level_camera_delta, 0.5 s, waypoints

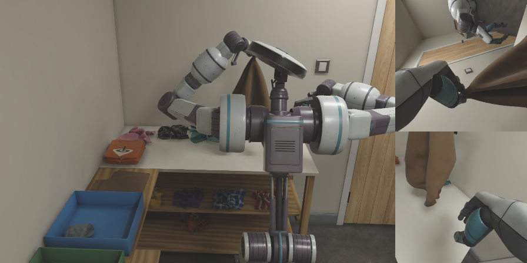R 566 781 1910, -17 98 -7, -39 0 92, 35, tips 22 30 153, 30 85 155, 6 86 155. L 310 418 1983, 9 35 93, -100 0 9, 0, tips 21 -45 154, 31 -64 155, 6 -60 153. Base. Camera 1815, 0 41 91, 100 0 0

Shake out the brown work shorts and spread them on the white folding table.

R478451528484499534499t500500500i500500500m500500500 L492499490500524501500t505464484i497526488m501508495 B500500500
